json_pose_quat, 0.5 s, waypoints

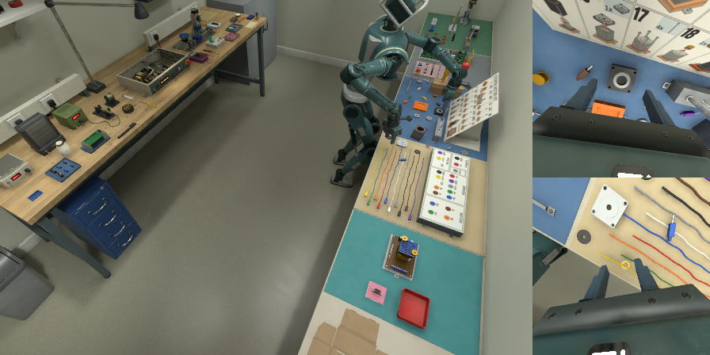R 122 -471 863, 17 10 -98, 48 -88 -1, 46. L 478 -65 853, 1 -1 -100, -22 -98 0, 81. Base. Camera -286 -1797 2003, -15 62 -77, 98 21 -3
{"right": {"position": [0.122, -0.471, 0.863], "rotation": [0.029, -0.964, -0.248, -0.094], "gripper": 0.046}, "left": {"position": [0.478, -0.065, 0.853], "rotation": [0.002, 0.994, -0.109, 0.003], "gripper": 0.081}, "base": [0.000, 0.000, 0.000]}

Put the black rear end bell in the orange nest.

{"right": {"position": [0.108, -0.474, 0.837], "rotation": [0.030, -0.963, -0.253, -0.094], "gripper": 0.045}, "left": {"position": [0.479, -0.065, 0.852], "rotation": [0.003, 0.994, -0.109, 0.004]}}
